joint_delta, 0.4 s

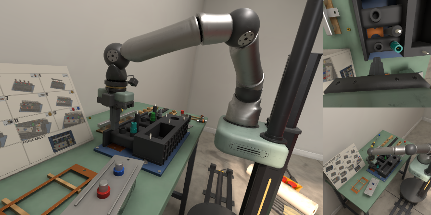R joints -78 56 -54 80 47 67 109, 454 446 98, 0 0 -100, -100 1 0, 0. Torso joints 545. Base. Camera 136 852 311, 35 -90 -26, -91 -39 12

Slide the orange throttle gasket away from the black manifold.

R494508493506514493543500 T499 B500500500
